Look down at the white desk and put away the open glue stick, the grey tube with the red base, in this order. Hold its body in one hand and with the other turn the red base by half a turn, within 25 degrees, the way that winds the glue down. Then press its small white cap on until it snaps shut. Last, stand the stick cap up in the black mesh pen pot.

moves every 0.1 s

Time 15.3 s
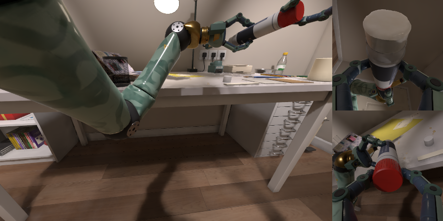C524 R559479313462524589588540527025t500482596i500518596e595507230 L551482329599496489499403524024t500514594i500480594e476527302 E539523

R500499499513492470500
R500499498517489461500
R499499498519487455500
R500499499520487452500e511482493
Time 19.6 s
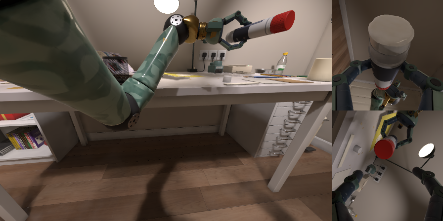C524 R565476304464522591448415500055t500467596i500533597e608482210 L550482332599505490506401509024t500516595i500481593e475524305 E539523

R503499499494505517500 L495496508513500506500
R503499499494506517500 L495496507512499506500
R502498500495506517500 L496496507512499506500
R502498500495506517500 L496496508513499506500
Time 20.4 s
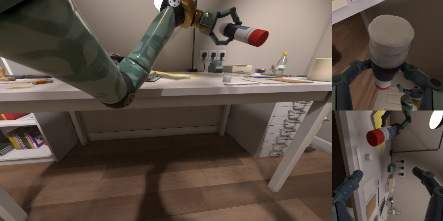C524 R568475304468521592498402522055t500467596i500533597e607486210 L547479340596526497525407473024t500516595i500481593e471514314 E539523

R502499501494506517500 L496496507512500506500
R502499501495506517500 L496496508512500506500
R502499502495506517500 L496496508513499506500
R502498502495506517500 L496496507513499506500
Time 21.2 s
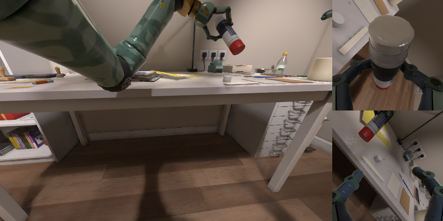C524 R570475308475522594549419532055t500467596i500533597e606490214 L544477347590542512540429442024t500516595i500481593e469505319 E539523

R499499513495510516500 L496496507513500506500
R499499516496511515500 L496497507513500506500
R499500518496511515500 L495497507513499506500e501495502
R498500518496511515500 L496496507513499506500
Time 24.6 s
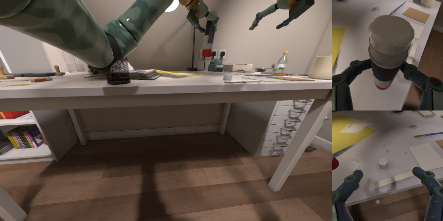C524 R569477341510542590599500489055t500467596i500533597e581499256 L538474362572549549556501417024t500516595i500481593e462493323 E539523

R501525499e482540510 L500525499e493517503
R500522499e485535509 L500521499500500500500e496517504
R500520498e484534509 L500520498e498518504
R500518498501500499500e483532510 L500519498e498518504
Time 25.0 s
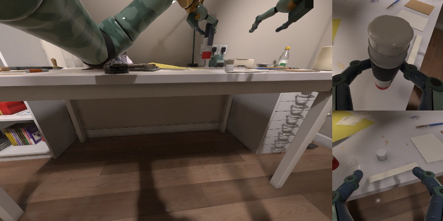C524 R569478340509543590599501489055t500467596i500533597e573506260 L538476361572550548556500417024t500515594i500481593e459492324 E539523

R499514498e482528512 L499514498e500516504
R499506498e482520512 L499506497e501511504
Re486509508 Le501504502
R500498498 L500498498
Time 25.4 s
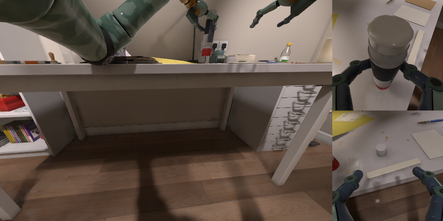C524 R568475340510542590599500489055t500467596i500533597e566508264 L537473360572549548555500417024t500515594i500481593e458489325 E539523

hold
L500500499
hold
R499503505 L501501498500498500500
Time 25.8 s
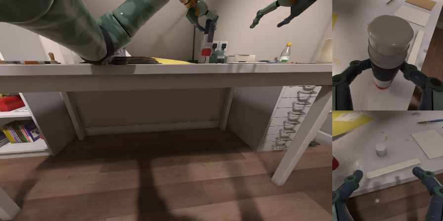C524 R568476340510542590599500489055t500467596i500533597e566508264 L537473361572550549556500417024t500515594i500481593e458489325 E539523

R498509514e505497500 L502503496500494499500
R497514524e504495501 L503505494499491499500
R497519532e497494505 L504506493498490499500
R495519533e495491507 L504507494499490499500
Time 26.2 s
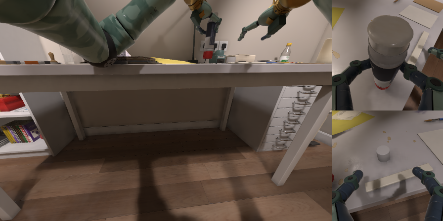C524 R567482350510542590599500489055t500467596i500533597e566506265 L538475359567550555565498424024t500515594i500481593e459491325 E539523

R496518530e499488507 L503508495499492499500
R497514524e498488506 L502508496
R498510517e498490505 L501509497500498500500
R498505509e500493503 L500507498
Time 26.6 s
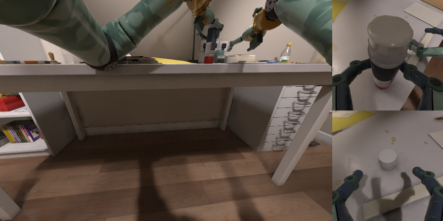C524 R566488361510542590599500489055t500467596i500533597e565502268 L539480358563550560570497429024t500515594i500481593e460493325 E539523

L500503498
hold
hold
hold
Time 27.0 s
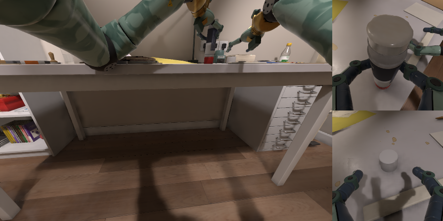C524 R565489362510542590599500489055t500467596i500533597e565501268 L539480358563549560571497429024t500515594i500481593e460493324 E539523

L501501499e498493501
Le491483501
R500499499 Le488477501
Le490477501
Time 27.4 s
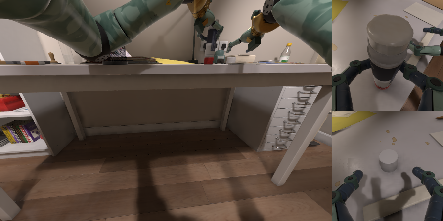C524 R566489362510542590599500489055t500467596i500533597e565501268 L539480358563549561570497429024t500515594i500480593e457487325 E539523

Le490478500
Le492479499
Le494480499
Le495481499
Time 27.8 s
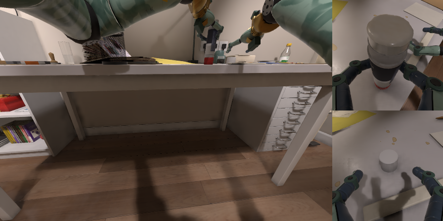C524 R566489362510542590599500489055t500467596i500533597e565501268 L539480358563549560570497429024t500515594i500480593e453478324 E539523

Le497482499
Le496481498
Le497481498
hold
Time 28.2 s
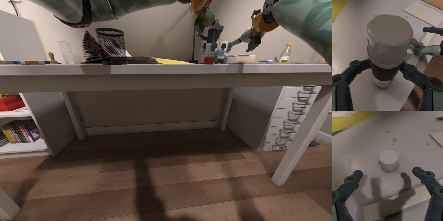C524 R565489362510542590599500489055t500467596i500533597e565501268 L539480358563549560570497429024t500515594i500480593e451470323 E539523

hold
hold
L500499499500500500500
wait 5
L500499499
hold
hold
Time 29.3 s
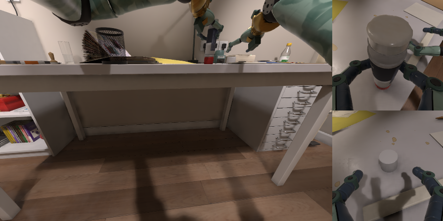C524 R566489362510542590599500489055t500467596i500533597e565501268 L539480358563549560570497429024t500515594i500480593e451469323 E539523

R500501501t500502500i500499500 Lt500475485i500541474
R501504504t500508500i500490500 Lt500493498i500520494
R501505506t500504500i500496500 Lt500502500i500499500
R501506507t500506500i500491500 Lt500503500i500497500
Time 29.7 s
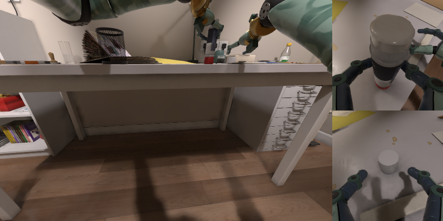C524 R566491364510542590599500489045t500472596i500528597e564500269 L539480358563549560570497429027t500518595i500480595e451469323 E539523

R501506507t500514498i500480496 L500500499502500498500i500496500
R501505507t500499500i500496499e499492503 L500501499505500496500t500501500i500498500
R501505507i500507500e501490503 L499500498508500493500
R501505507e500490504 L499499498510500491500i500501500
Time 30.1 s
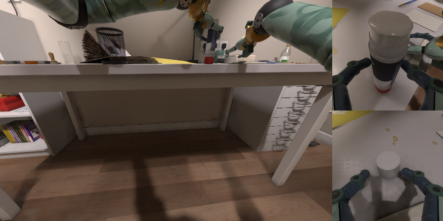C524 R566494368510542590599500489039t500473596i500523596e564498270 L539480358566539564570498429032t500519595i500477595e449470323 E539523

R501503507e497490504 L499497499510499491500t500502500i500501500
R501503506e495490505 L499498498510500491500t500503500
R501502505 L499498498509500492500t500503501i500500501
R501502504 L499498498508500493500t500503501i500499501
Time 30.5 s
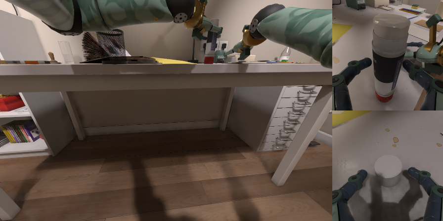C524 R567495372510542590599500489045t500472596i500528597e563494271 L539479358569522569571499429034t500523595i500477595e446474322 E539523

R500501504 L500498498506500495500i500498501
R500501502 L500498499504500497500t500502501i500498501
R500500500
L500499499501500499500
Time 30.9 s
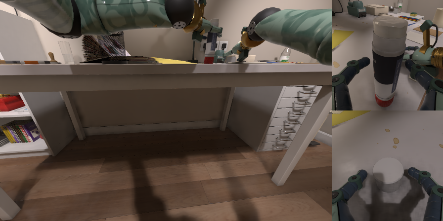C524 R567496373510542590599500489045t500472596i500528597e561492272 L539479358570516570570500429039t500525596i500475596e446475321 E539523

Lt500501500
hold
Rt500505500i500495500 Lt500495500i500505500
Lt500495500
Rt500505500i500495500 Lt500495500i500505500
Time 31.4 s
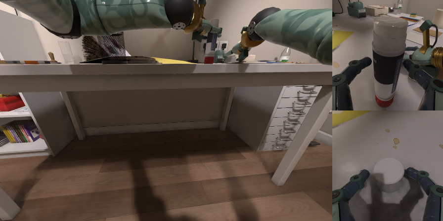C524 R567496373510542590599500489039t500475596i500525597e561492272 L539479358570515570570500429033t500522596i500478596e446475321 E539523

Rt500505500i500495500 Lt500498500i500502500
Rt500501500i500499500 Lt500494499i500508499
Rt500506499i500491499 Lt500487496i500519494
Rt500514496i500480494 Lt500480492i500527488
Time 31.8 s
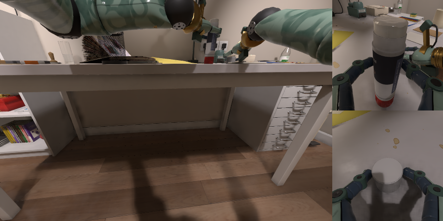C524 R567496373510542590599500489033t500478596i500522597e561492272 L539479358570515570570500429027t500519596i500481596e446475321 E539523

Rt500521492i500471487 Li500527487
Lt500480492i500527487
Rt500520492i500472487 Lt500481493i500526488
R500499498 Lt500482493
Lt500483493i500525489
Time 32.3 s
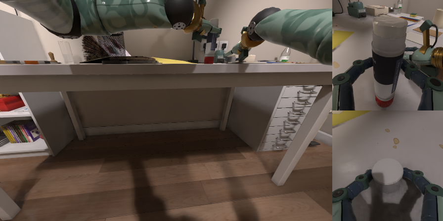C524 R567496373510542590599500489028t500481596i500520596e561492272 L539479358570515570570500429025t500518596i500482596e446475321 E539523

Lt500484494i500524490
R500497497 Li500523490
R500489496
R499479494
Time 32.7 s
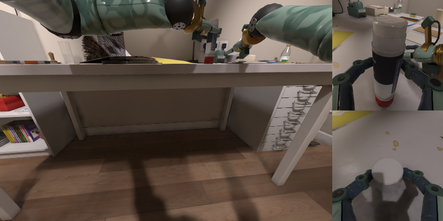C524 R567493373510542590599500489028t500481596i500520596e561491272 L539479358570515570570500429025t500518596i500482596e446475321 E539523

R497467491501498500500
R495459488501494500500
R491456487500489500500
R487458488500484500500
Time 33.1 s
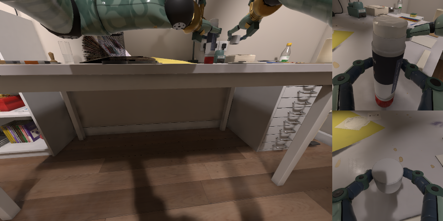C524 R564477369499542591600500501028t500481596i500520596e564487272 L539479358570515570570500429025t500518596i500482596e446475321 E539523

R485459488500482500500
R485461488500481500500
R484465487500481500500
R482471487500482500500
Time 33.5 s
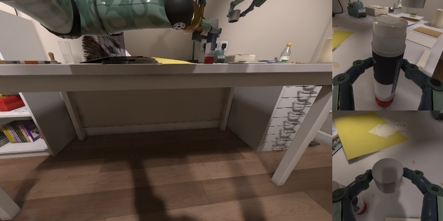C524 R557461364474542587596500528028t500481596i500520596e565478273 L539479358570515570570500429025t500518596i500482596e446475321 E539523

R479480486500482500500
R477489486500482500500e501492499
R477496486501483500500e505498498
R479501486500485500500 L500499498
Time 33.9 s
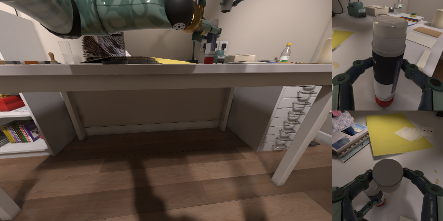C524 R547458359453542578586499552028t500481596i500520596e566474273 L539479358570515570570500429025t500518596i500482596e446475321 E539523

R482504490500488500500
R483505494500490500500
R488507499e497500501
R492508502500498500500e499498501
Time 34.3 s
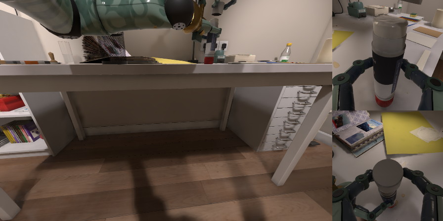C524 R540461358445542572579500561028t500481596i500520596e565476273 L539479358570515570570500429025t500518596i500482596e446475321 E539523

R497505502
R499501500
hold
hold
R500499497498500499500
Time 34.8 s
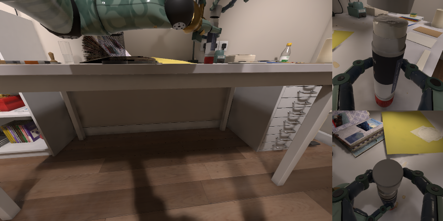C524 R540461359445542572579500561028t500481596i500520596e565476273 L539479358570515570570500429025t500518596i500482596e446475321 E539523

R499499497496500497500
R499498497494500495500
R499499497494500495500
R499499497495500496500
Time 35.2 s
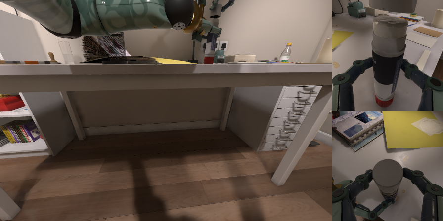C524 R539461358447552568579500562028t500481596i500520596e563471273 L539479358570515570570500429025t500518596i500482596e446475321 E539523

R499500498497500497500
R499502498
R500505498
R501506497
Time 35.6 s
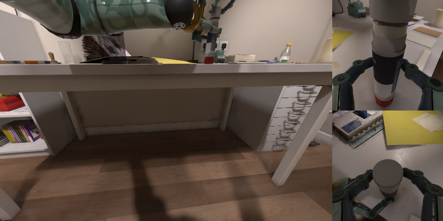C524 R539463358448554567579499562028t500481596i500520596e562470274 L539479358570515570570500429025t500518596i500482596e446475321 E539523

R500505497
R500504498
hold
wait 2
Rt500528486i500462474
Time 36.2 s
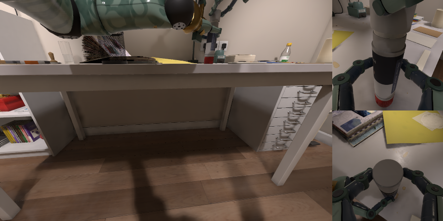C524 R539465358448554567579499562028t500481596i500519596e563471274 L539479358570515570570500429025t500518596i500482596e446475321 E539523

R499500497t500535476i500457459
hold
R500500498t500534477i500457460
Rt500533478i500457461
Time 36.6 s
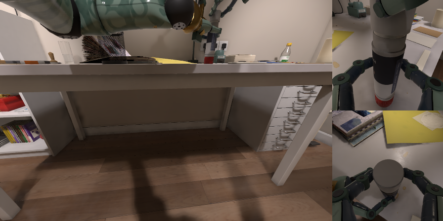C524 R539465358448554567579499562027t500482595i500520596e563472274 L539479358570515570570500429025t500518596i500482596e446475321 E539523

Ri500457460
R500499498499500500500
R500500498499500499500
R499501498499500499500
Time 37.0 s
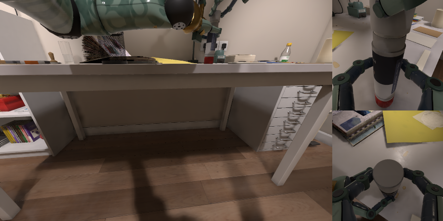C524 R539465358449555566579499562027t500482595i500519596e563471274 L539479358570515570570500429025t500518596i500482596e446475321 E539523

R499501497499500499500
hold
R500500498
hold
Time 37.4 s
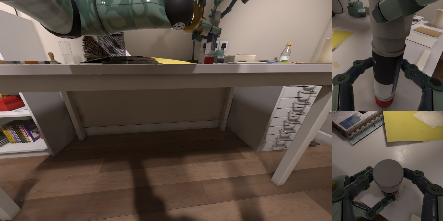C524 R539466358449556566579499562027t500482595i500520596e562471274 L539479358570515570570500429025t500518596i500482596e446475321 E539523

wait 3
R500499497
hold
R500500497
hold
hold
